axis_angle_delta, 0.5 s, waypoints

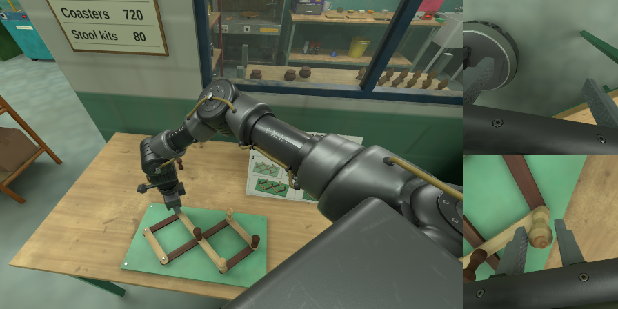R 546 -63 94, 0 0 -100, 98 -18 0, 34. L 331 450 163, 0 0 -100, 99 13 0, 110. Base. Camera 119 -42 767, 59 -36 -72, -52 -85 0

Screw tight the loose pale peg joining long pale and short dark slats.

right position: 0.0 0.0 0.0; rotation: 0.00 0.00 1.00 30.9; gripper: 0.0
left position: 0.0 0.0 0.0
base: 0.0 0.0 0.0
